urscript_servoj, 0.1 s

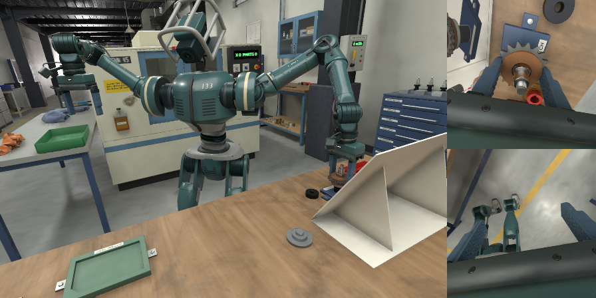R joints -17 132 36 106 -49 90 -145, 382 -292 322, 0 0 -100, 0 -100 0, 110. L joints 24 125 -62 114 -70 50 123, 219 553 77, -1 2 -100, -75 -66 -1, 56. Torso joints 405. Base. Camera 992 395 456, -89 -29 -36, -29 96 -6
servoj([-0.2997, 2.2963, 0.6207, 1.8540, -0.8530, 1.5621, -2.5231]) # right
rq_move(0) # right
servoj([0.4224, 2.1774, -1.0827, 1.9955, -1.2233, 0.8804, 2.1509]) # left
rq_move(125) # left
set_torso([0.405])
set_base([0.000, 0.000, 0.0000])

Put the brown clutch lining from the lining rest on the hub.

rq_move(83) # left
set_base([0.000, 0.000, -0.0001])
